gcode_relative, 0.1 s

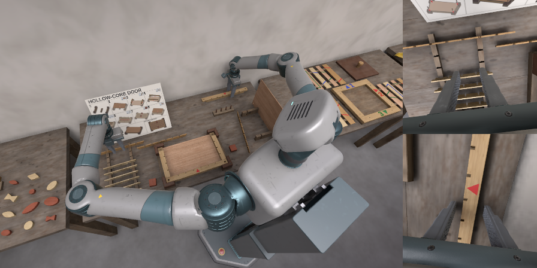R 717 -416 842, 0 0 -100, 97 -26 0, 57. L 660 436 943, 0 0 -100, -25 -97 0, 40. Base. Camera 15 349 1904, 42 -31 -85, -57 -82 2

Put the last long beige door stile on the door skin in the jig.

T1 G91 G1 X-0.3 Y0.2 Z-0.1
